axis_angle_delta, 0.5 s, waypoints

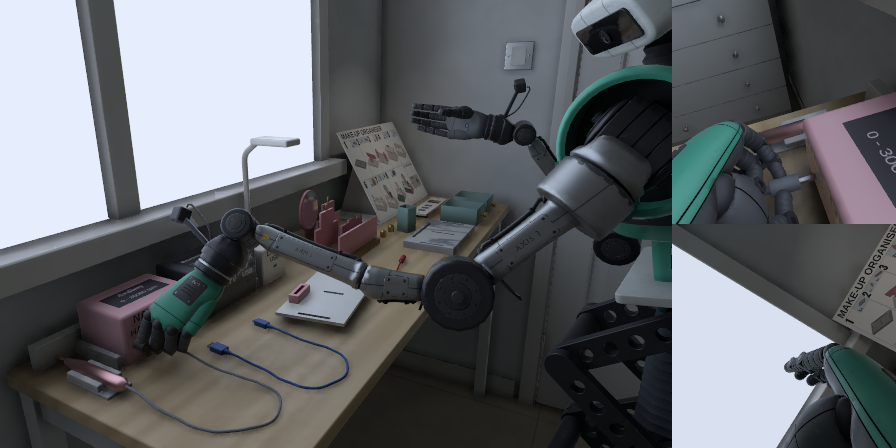R 532 -78 345, 48 86 17, 87 -48 1, 96, tips 15 -12 123, 21 106 124, 4 106 125, -13 107 122, -28 104 102. L 589 616 26, 40 11 -91, 28 -96 0, 1, tips 16 -35 105, 18 -58 108, 6 -45 63, -10 -42 56, -22 -42 51. Base. Camera -33 933 417, 62 -73 -29, -77 -64 -1

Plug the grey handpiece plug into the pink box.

right position: 0.2 0.0 -0.1; rotation: 0.10 0.99 0.09 0.1
left position: 2.1 0.2 0.1; rotation: 0.05 -0.06 1.00 5.9; gripper: 0.0; thumb: 0.5 -2.3 -1.6; index: 0.6 2.3 -1.7; middle: 0.0 0.0 0.0; ring: 0.1 0.1 0.0; little: 0.1 0.0 0.0
base: 0.0 0.0 0.0
